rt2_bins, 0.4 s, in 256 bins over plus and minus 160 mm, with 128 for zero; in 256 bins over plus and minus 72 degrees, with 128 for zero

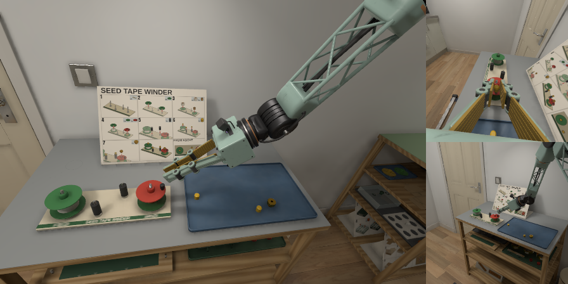R 908 -467 139, 84 -1 -55, -2 -100 0, 17. Base. Camera 908 -19 560, -20 -80 -56, -98 17 10

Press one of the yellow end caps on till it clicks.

0 202 128 137 129 128 131 255 128 128 128
